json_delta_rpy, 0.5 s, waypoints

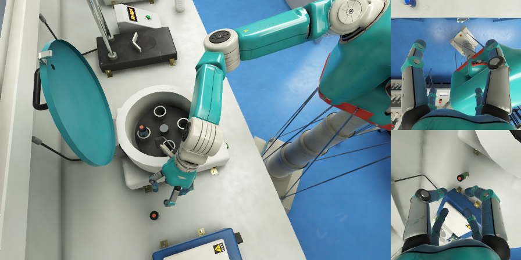R 611 -466 229, 50 -15 -86, -36 86 -36, 47, tips 0 -30 124, 30 0 123, 0 30 123, -30 0 123. L 289 -30 601, 0 0 -100, 0 -100 0, 126, tips 0 73 123, 73 0 123, 0 -73 123, -73 0 123. Camera 666 -378 791, -40 -18 -90, -49 87 4

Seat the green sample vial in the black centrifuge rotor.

{"right": {"position": {"x": 31.9, "y": -9.6, "z": -6.5}, "rotation": {"roll": -0.4, "pitch": -1.0, "yaw": 0.3}, "thumb": {"thumb_x": 0.0, "thumb_y": -0.2, "thumb_z": 0.0}, "index": {"index_x": -0.2, "index_y": 0.0, "index_z": 0.3}, "middle": {"middle_x": 0.0, "middle_y": -0.2, "middle_z": 0.3}, "ring": {"ring_x": 0.2, "ring_y": 0.0, "ring_z": 0.3}}, "left": {"position": {"x": -0.1, "y": 0.1, "z": 0.0}}}
